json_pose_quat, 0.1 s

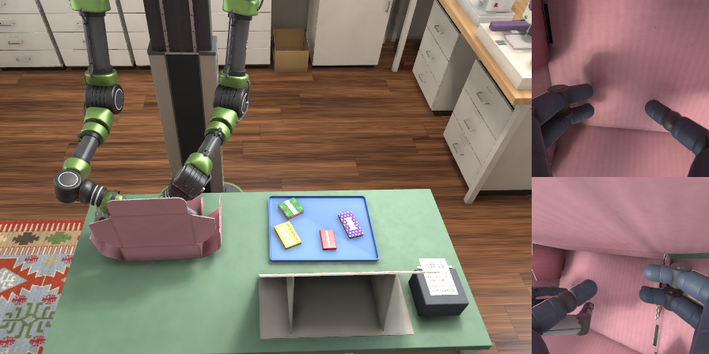R 583 -79 933, 40 46 -79, 25 -89 -39, 41, tips 0 -31 129, 12 30 131, -12 25 129. L 514 35 872, 0 2 -100, 2 -100 -2, 51, tips 0 34 135, 12 -35 138, -12 -34 138. Base. Camera 1308 271 1971, -68 4 -74, 4 100 1
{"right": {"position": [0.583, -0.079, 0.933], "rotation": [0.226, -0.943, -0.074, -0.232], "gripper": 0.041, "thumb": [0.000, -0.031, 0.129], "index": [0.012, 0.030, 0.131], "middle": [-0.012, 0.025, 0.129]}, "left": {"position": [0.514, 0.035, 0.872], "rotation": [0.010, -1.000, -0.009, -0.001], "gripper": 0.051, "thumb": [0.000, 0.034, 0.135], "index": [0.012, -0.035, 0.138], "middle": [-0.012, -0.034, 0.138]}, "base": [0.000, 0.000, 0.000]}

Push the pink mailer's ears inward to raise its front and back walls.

{"right": {"position": [0.581, -0.077, 0.924], "rotation": [0.237, -0.941, -0.070, -0.230], "gripper": 0.048, "thumb": [0.000, -0.030, 0.129], "middle": [-0.012, 0.040, 0.135]}, "left": {"position": [0.509, 0.039, 0.922], "rotation": [-0.002, -1.000, -0.013, -0.001], "gripper": 0.015, "thumb": [0.000, 0.013, 0.126], "index": [0.012, -0.018, 0.131], "middle": [-0.012, -0.017, 0.131]}, "base": [0.000, 0.000, 0.001]}
